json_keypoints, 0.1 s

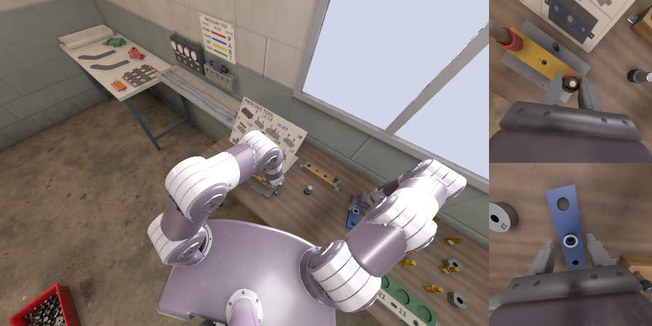R 399 -478 50, 0 1 -100, 27 96 0, 60. L 445 -37 105, 41 -3 -91, -8 -100 -1, 32. Base. Camera 12 12 898, 53 12 -84, 21 -98 0
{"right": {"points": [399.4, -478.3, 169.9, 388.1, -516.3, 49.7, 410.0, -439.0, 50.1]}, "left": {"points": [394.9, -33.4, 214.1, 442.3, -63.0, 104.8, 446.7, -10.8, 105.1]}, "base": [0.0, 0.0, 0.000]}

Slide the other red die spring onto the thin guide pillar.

{"right": {"points": [399.3, -478.3, 169.9, 388.1, -516.2, 49.7, 409.9, -438.9, 50.2]}, "left": {"points": [394.6, -33.4, 196.1, 442.8, -56.6, 86.9, 446.1, -17.8, 87.1]}}
